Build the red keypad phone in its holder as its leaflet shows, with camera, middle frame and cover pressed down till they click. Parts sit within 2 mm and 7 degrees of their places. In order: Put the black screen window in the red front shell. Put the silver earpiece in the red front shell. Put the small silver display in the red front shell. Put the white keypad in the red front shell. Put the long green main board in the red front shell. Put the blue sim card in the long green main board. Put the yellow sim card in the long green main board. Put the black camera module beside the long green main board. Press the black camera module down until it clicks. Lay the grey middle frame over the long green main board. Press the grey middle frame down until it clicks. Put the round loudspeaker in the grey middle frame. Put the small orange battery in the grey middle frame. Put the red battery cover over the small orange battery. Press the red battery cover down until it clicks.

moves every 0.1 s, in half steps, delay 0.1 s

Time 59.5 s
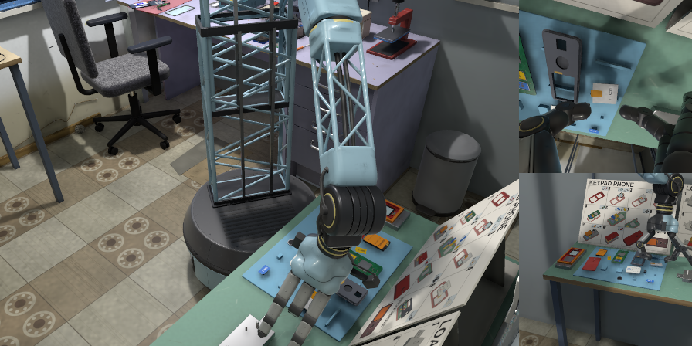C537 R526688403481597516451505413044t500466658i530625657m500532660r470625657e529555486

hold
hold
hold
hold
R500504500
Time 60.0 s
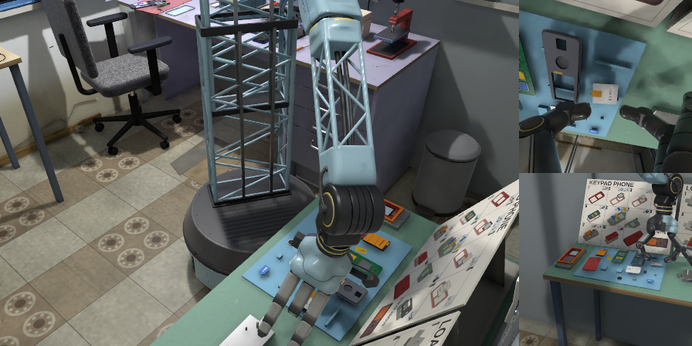C537 R526688403481597516451504413044t500466658i530625657m500532660r470625657e529554486

R500506500
R500508500
R500508500
R499508502
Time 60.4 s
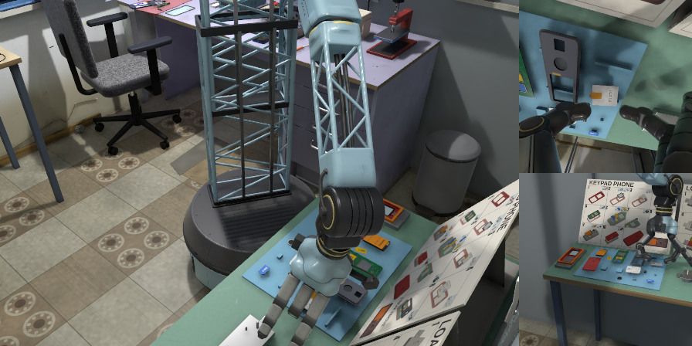C537 R527690403481597516451505413044t500466658i530625657m500532660r470625657e529556486

R500508500
R500508500
R500510500
R500508500
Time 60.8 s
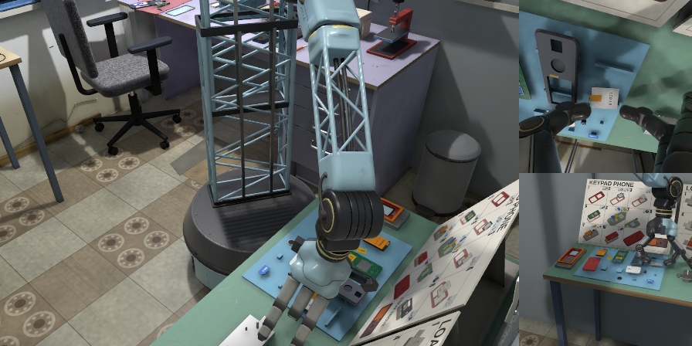C537 R526692403481597516451505413044t500466658i530625657m500532660r470625657e529557486

R500508500
hold
hold
hold
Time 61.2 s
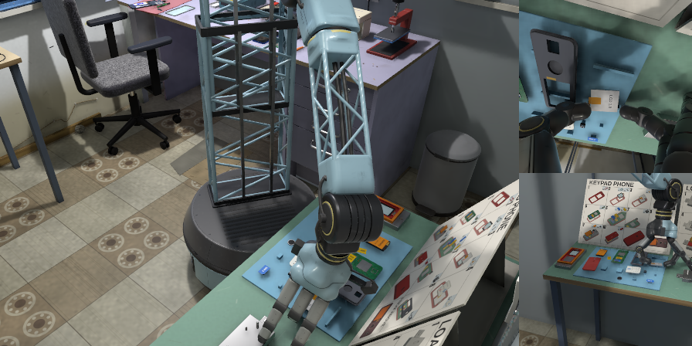C537 R527693403481597516451504413044t500466658i530625657m500532660r470625657e528559486

Rt500506500m500496500
Rt500507500m500495500
Rm500495500
Rt500499500m500499500
Rt500499500i500497503m500498499r500497503
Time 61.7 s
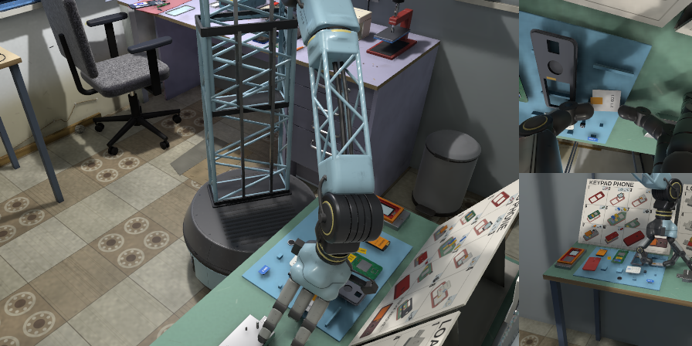C537 R527693403481597516451504413036t500470658i530625657m500530660r470625657e528559486

Ri500494505r500495504
Rt500501499m500498499r500495504
Ri500497503
Ri500496503m500498499r500496503
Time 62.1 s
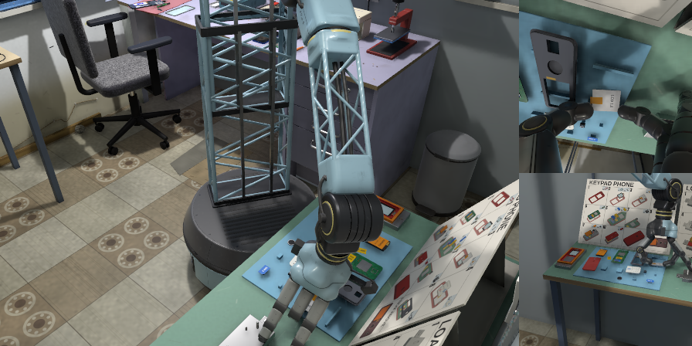C537 R526693403481597516451504413037t500469658i530620661m500529660r470620661e528559486

Rt500501500r500496503
Ri500497502
R497500501i500497502
R494498498
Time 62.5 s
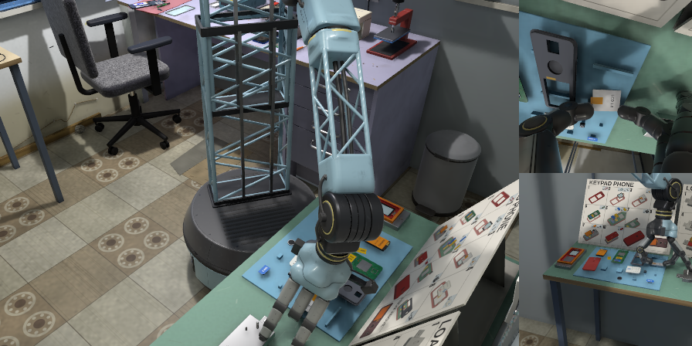C537 R527693403481597515451504413036t500470658i530618662m500529660r470617663e529559486

R490496494
R488498493
R488500493i500499501
R490502494
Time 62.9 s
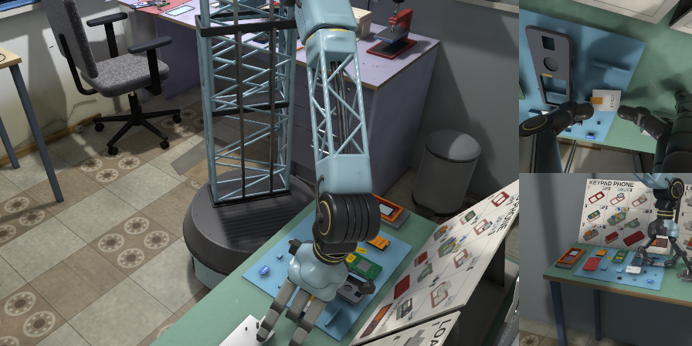C537 R525692402481597516451504413036t500470658i530616663m500529660r470616664e527559486

R493502495
hold
Rm500499500
Rt500500499m500499500
